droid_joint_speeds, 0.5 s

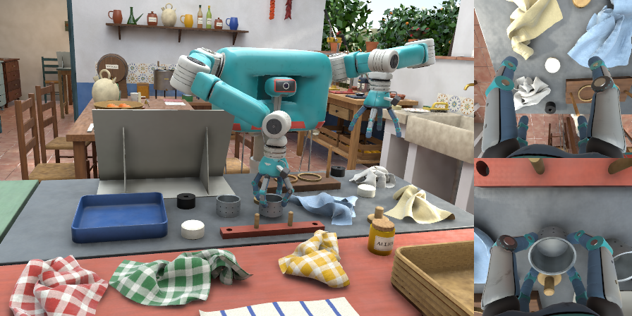R joints 81 42 -93 80 -87 68 13, 519 -197 46, 0 -1 -100, -76 -65 1, 61, tips 0 -38 123, 37 0 123, 0 36 123, -38 0 123. L joints 94 54 -82 104 -79 84 18, 447 174 218, 0 1 -100, 65 -76 -1, 126, tips 0 73 123, 73 0 123, 0 -73 123, -73 0 123. Torso joints 473. Base. Camera 1489 -644 452, -91 32 -26, 32 95 4

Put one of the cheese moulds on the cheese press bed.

[0.21, 0.03, 0.07, 0.38, 0.05, 0.16, 0.37, 0.63, 0.000, 0.000, 0.000, 0.000, 0.000, 0.000, 0.000, 0.000, 0.000, 0.000, 0.000, 0.000, 0.00, 0.00, 0.00, 0.00, 0.00, 0.00, 0.00, 0.00, 0.000, 0.000, 0.000, 0.000, 0.000, 0.000, 0.000, 0.000, 0.000, 0.000, 0.000, 0.000, 0.000, 0.000, 0.000, 0.000]
